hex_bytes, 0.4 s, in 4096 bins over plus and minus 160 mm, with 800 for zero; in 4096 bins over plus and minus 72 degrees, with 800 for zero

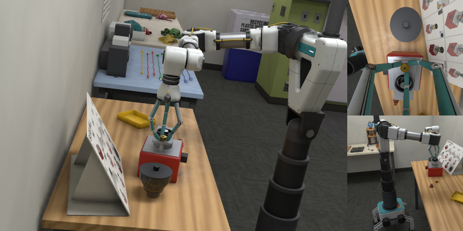R 47 601 1465, 0 100 0, -83 0 55, 27, tips 0 -20 199, 19 4 199, -15 14 199. Base. Camera 772, 5 33 94, 99 -14 0

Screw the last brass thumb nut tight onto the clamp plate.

7DB8137818028027E4C708007DD80180C84780A7A87E0805800800800
